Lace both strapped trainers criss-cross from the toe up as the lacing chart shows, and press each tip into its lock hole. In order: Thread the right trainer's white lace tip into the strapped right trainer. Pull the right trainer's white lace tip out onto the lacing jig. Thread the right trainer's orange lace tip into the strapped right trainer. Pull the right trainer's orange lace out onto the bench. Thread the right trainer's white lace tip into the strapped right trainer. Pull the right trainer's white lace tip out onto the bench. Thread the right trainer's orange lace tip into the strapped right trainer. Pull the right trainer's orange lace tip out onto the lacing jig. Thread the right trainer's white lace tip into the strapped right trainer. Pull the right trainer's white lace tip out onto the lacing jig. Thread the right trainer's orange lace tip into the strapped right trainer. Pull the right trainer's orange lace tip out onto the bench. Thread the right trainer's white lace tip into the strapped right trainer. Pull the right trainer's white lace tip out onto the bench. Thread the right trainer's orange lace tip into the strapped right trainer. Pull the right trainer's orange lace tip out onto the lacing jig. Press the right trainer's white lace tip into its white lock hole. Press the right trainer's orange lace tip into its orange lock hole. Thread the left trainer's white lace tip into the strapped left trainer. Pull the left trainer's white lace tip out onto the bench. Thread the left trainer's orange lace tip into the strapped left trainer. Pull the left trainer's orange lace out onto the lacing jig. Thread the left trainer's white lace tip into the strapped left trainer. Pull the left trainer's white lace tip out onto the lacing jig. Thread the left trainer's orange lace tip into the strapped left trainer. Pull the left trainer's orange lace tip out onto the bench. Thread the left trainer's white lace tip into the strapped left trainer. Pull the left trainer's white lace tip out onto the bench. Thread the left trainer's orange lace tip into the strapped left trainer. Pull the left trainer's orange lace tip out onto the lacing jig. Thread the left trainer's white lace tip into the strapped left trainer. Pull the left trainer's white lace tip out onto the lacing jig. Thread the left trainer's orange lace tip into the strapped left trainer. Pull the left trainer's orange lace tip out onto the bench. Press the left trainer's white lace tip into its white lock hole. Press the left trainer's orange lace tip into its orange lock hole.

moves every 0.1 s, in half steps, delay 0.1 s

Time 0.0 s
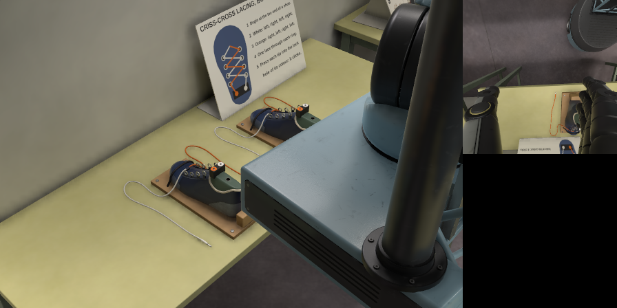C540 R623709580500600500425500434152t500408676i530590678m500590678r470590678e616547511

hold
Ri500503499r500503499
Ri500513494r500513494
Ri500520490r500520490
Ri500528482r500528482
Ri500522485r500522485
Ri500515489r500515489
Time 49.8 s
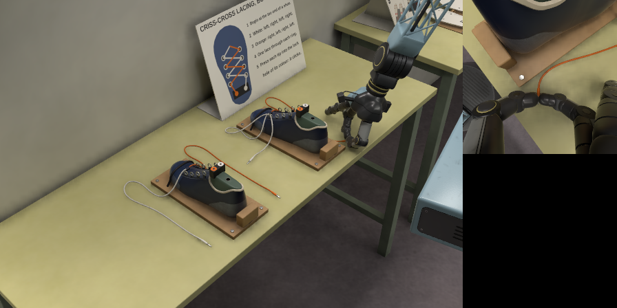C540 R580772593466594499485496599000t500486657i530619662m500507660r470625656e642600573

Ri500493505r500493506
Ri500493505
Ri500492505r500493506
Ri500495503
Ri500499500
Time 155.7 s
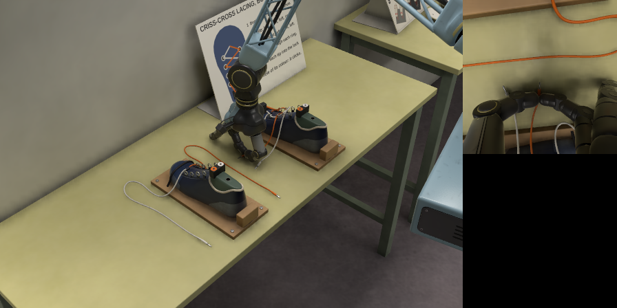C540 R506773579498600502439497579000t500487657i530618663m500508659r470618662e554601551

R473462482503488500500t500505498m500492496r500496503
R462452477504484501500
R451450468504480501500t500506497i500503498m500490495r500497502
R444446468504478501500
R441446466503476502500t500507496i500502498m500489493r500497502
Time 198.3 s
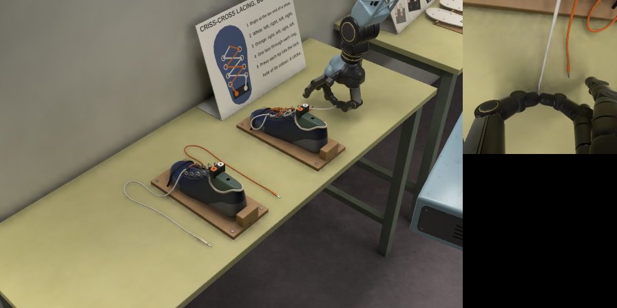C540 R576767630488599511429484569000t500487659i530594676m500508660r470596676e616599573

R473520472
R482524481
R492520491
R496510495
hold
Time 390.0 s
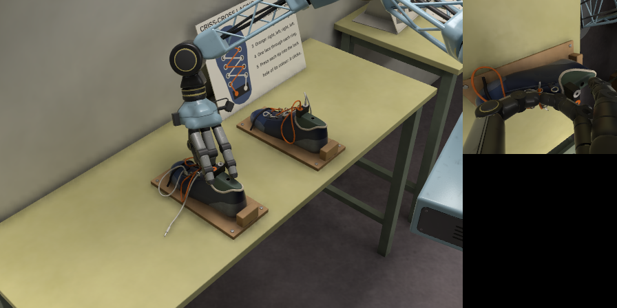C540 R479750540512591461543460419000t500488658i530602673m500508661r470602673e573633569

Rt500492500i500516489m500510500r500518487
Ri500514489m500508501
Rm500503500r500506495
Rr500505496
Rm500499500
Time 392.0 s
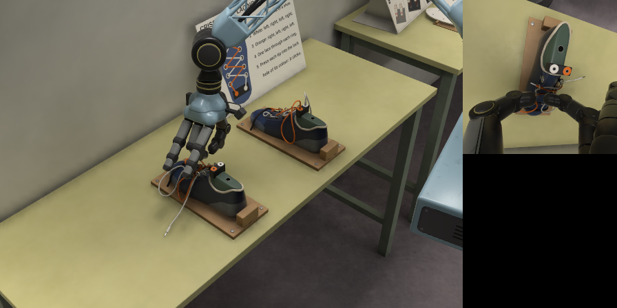C540 R481742543495598483438484423012t500481658i530625657m500516660r470623659e573600562

R508496506503590480500
R505496506498594479500e466468465
R505496506496596479500e476480475
R508496509493598480500e485488484
R508498509489598482500e493492492
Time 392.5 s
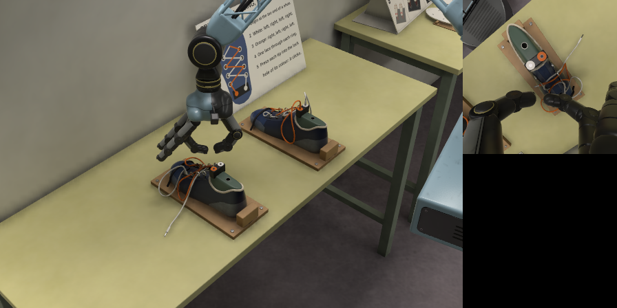C540 R483741545500599484400499497012t500481658i530625657m500516660r470623659e563590552

R507500508486596485500
R507506508484596488500
R506514505483594492500
R505512504488566496500
R502506501496528499500
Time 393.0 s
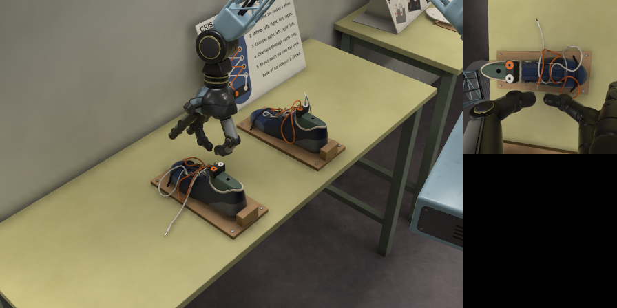C540 R485743546493596474433515573012t500481658i530625657m500516660r470623659e563588552

hold
hold
R503508500484498515500e544530541
R504516498468498529500e584568578
R509524502461500536500e603592590
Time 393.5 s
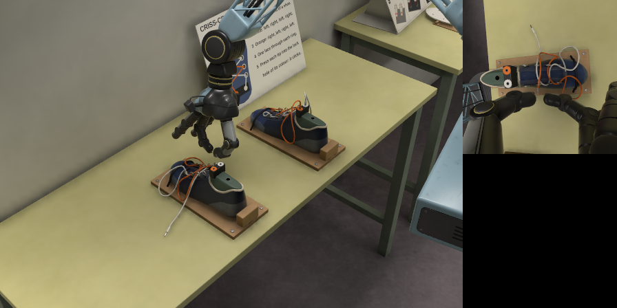C540 R485744546486593467436517575012t500481658i530625657m500516660r470623659e566590554

R506522499461500536500e603604582
R502522494461500536500e600616573
R502520497465500534500e584616558
R500518497474500525500e561594538
R496516492484500515500e534564521
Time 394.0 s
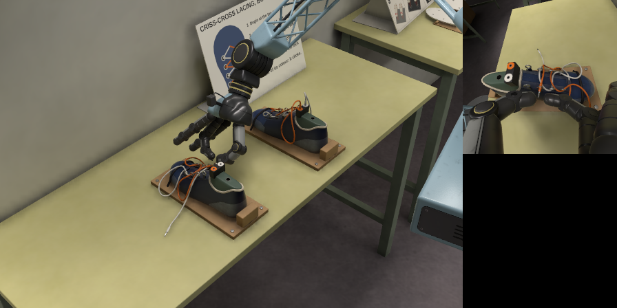C540 R485749545462571440430520568012t500481658i530625657m500516660r470623659e589615573

R492514487
R494512488
R496508492499500502500
hold
hold
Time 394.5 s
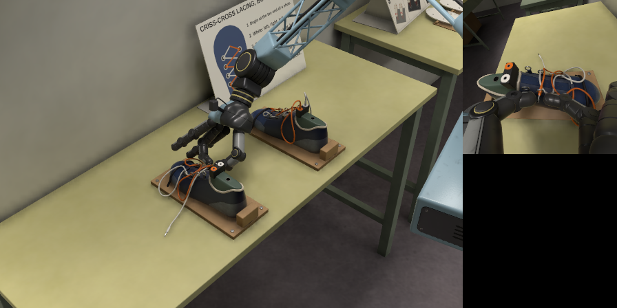C540 R484752542459566437429521567012t500481658i530625657m500516660r470623659e592625576

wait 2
R498500499t500501500m500499500r500502498
Rt500504500m500496500
Rm500495500
R498500496t500504500
R500500497t500504500m500495500
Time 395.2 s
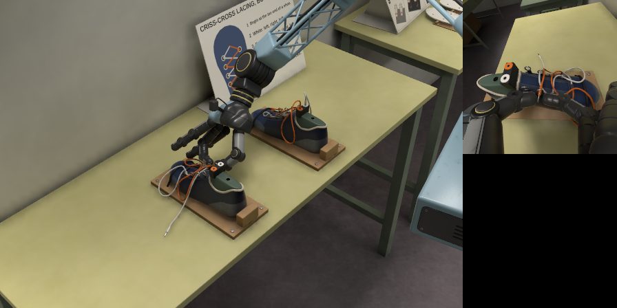C540 R484752542459566437429521567007t500484658i530625657m500514660r470622659e593625576

Rt500504500m500500501
Rt500502498i500499501m500494497r500502498
Rt500509494i500496503m500483490r500499501
R503500502t500515490i500492507m500474483r500495504
R508498506t500517489i500492506m500472481r500492506
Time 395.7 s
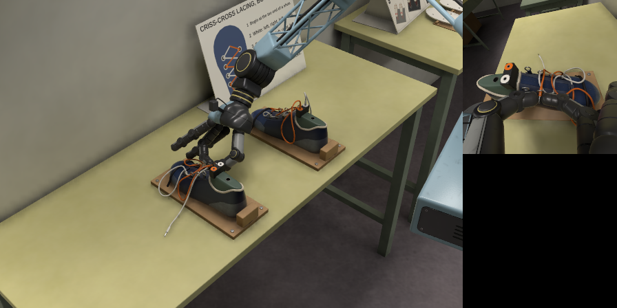C540 R484752542459566437429520567004t500486658i530624658m500512660r470621660e593625576

R513498510i500492506r500491507
R515496514t500516489i500492506m500476483r500492506
R521496518505500496500t500516489i500492505m500475483r500492505
R528496523510500493500t500517489i500492505m500474482r500495503
R529498524522498484500i500492505r500496502
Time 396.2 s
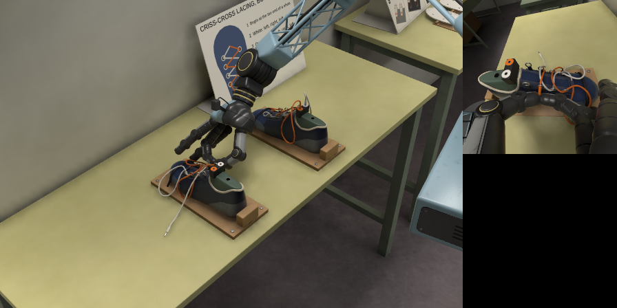C540 R486753544460567437429521567000t500489657i530612667m500507659r470610669e593623576

R528504529531498476500t500514491i500492505m500478485r500495503
R526508532536494475500t500512493i500492504m500481488
R527510540540492477500t500509494i500497502m500484490r500497501
R528512553538488483500t500507496i500501499m500488493r500501499
R526514562537484488500t500505497i500506496m500492495r500504497
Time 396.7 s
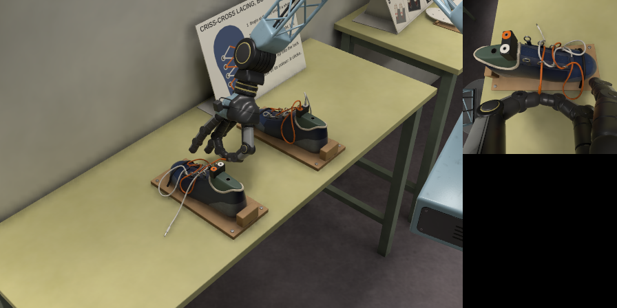C540 R494754552475586456430515570000t500490658i530600674m500506660r470602673e580603567

R526518565536482492500t500503498i500508495m500495497r500507496
R526518565535482494500i500510494r500508495
R528520563535484494500i500509494r500508495
R526520565535484496500i500507495r500507495
R526520562536482499500i500505497
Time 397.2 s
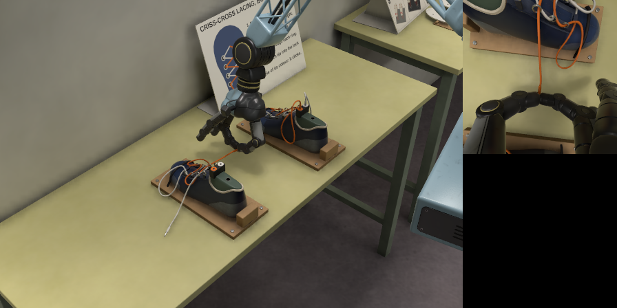C540 R501759569485597481421500561000t500489658i530611667m500507660r470611668e569595558

R527520560536484499500
R518520543530486500500i500502499r500502498
R506520519523490500500
R493520490
R481520468506498499500
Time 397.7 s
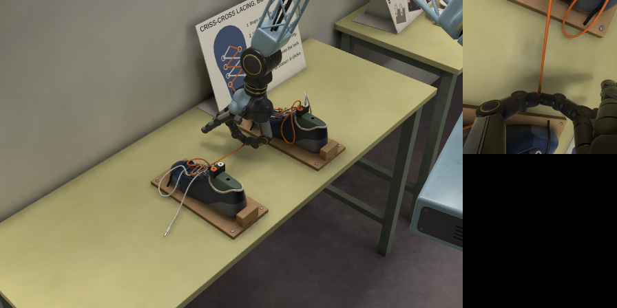C540 R506764582486599505414485548000t500489658i530616664m500507660r470616664e559593550

R477522458m500495497
R479522462i500499500r500499501
R484524471i500499501r500498502
R490524483i500498501
R498516493i500498502r500498502
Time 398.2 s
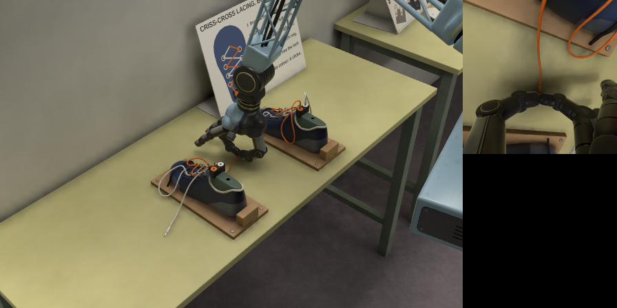C540 R501770573486599507413484547000t500489658i530616664m500507660r470616664e549595544

R500504497
hold
Ri500501499r500499501
Rt500502499m500496498
Rt500501499i500501499m500499499
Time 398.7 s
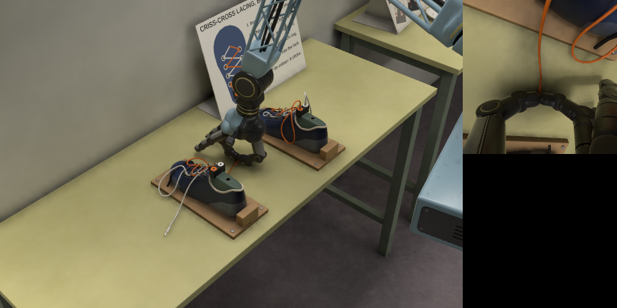C540 R500772573486599507413485547000t500489658i530614666m500507660r470614666e547597544

Rt500499500i500500501m500501500r500500499
hold
Rt500498500m500501500r500501499
Rm500502500
Rt500496500m500504500
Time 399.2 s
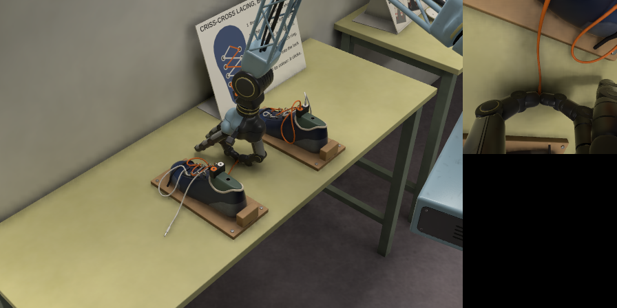C540 R500772573486599507413485547000t500488658i530613666m500508660r470614665e547597544

Rt500491500i500505496m500508500r500503498
Rt500490501i500508493r500507495
Rt500490501i500509492r500508494
Rt500492501i500509492r500506495
Ri500508493r500503497
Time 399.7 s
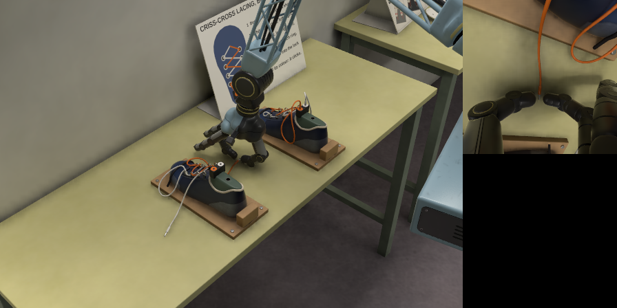C540 R500772573486599507413485547013t500480657i530616664m500516660r470622660e547597544

Rr500502498
Ri500507494r500502498
R500498500t500498502i500503497
R498478496t500499502i500505496
R494452491t500500502i500504496
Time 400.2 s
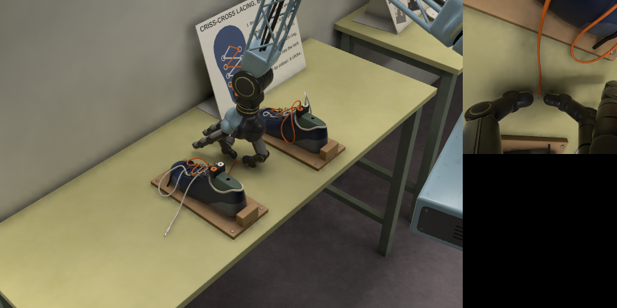C540 R500771573486599507413485547017t500476658i530621661m500516660r470624657e547597544

R489426484500498497500t500504500i500505496
R486414479t500505500i500505496
R482406474498498496500t500504499
R480400470498496496500i500501499
R476404465498496496500i500501499
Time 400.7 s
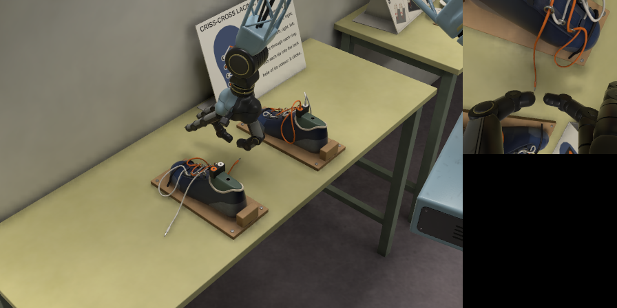C540 R497751567488599506412486546013t500480658i530624658m500516660r470624657e550581537

R470414457496496495500t500501500
R464436445496496495500
R456456435496496495500e488470459
R449476422496494495500
R442490414498494496500
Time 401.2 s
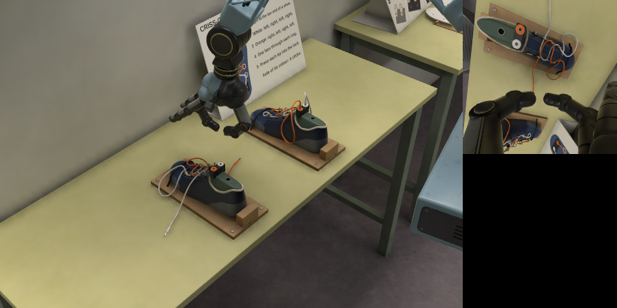C540 R488733554491600504410490543012t500481658i530623658m500516660r470624657e551567525

R440498407498494496500
R439500404498494496500
R441502408498494496500
R442508411498494496500
R448522419498494496500
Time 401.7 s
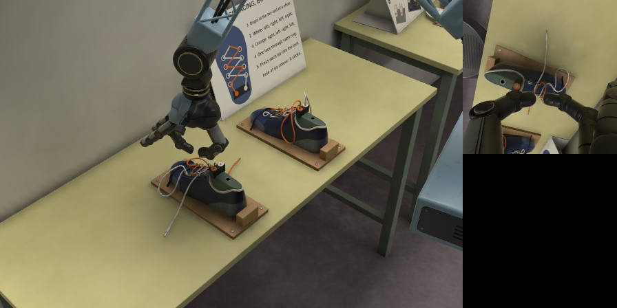C540 R473733530494600502408494538012t500481658i530623658m500516660r470624657e539567511

R454538428498494496500
R462560441
R469578452498496499500
R476590459498496499500
R478592466
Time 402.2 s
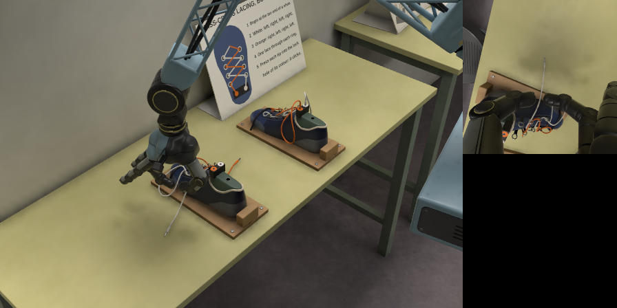C540 R462747513498600500406498534012t500481658i530623658m500516660r470624657e526579502

R483586472500498500500
R488572479
R494542491
hold
R500500500
